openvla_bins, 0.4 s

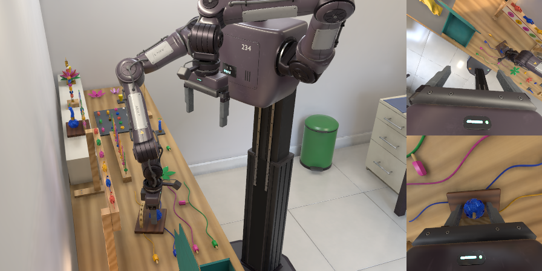R -177 293 1588, 0 87 50, -2 50 -87, 58. L 8 -56 1145, 0 87 50, -73 -34 59, 110. Base. Camera 1083, 0 -87 -50

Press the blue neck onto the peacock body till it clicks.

128 104 114 128 128 128 133 128 128 128 128 128 128 255 128 128 128
